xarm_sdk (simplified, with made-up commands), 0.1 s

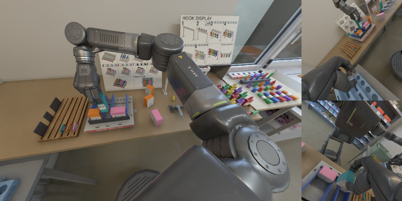R 451 -51 195, 0 2 -100, -90 44 1, 30, tips 14 24 124, 23 69 125, 6 69 125, -10 43 56, -22 41 51. L 305 400 207, 0 -1 -100, -70 71 0, 16, tips 14 -31 124, 24 -62 125, 6 -62 125, -10 -40 66, -22 -39 60. Base. Head -36 45. Camera 86 -45 508, 53 -42 -74, -58 -81 4
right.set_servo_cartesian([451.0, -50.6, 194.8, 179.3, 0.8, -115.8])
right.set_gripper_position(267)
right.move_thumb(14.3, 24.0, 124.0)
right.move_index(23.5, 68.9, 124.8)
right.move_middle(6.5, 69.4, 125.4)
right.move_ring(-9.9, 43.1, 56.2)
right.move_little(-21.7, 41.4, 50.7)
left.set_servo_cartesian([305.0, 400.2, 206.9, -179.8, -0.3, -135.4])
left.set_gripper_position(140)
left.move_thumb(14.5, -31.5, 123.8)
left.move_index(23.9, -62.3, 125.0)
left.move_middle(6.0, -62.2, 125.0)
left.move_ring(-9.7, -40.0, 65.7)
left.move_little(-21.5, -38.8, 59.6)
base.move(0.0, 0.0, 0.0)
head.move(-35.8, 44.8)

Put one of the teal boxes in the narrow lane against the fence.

right.set_servo_cartesian([451.4, -50.8, 172.1, 179.3, 0.9, -115.8])
right.set_gripper_position(137)
right.move_thumb(15.0, 37.0, 121.1)
right.move_index(22.7, 62.9, 123.1)
right.move_middle(6.3, 63.4, 123.7)
right.move_ring(-10.0, 43.4, 56.1)
right.move_little(-21.3, 41.4, 50.7)
left.set_servo_cartesian([305.2, 400.1, 206.8, -179.8, -0.4, -135.4])
left.set_gripper_position(143)
left.move_thumb(14.5, -31.6, 123.8)
left.move_middle(6.0, -62.1, 124.6)
left.move_ring(-9.7, -40.0, 65.0)
left.move_little(-21.4, -38.8, 59.7)
base.move(0.1, 0.1, 0.0)
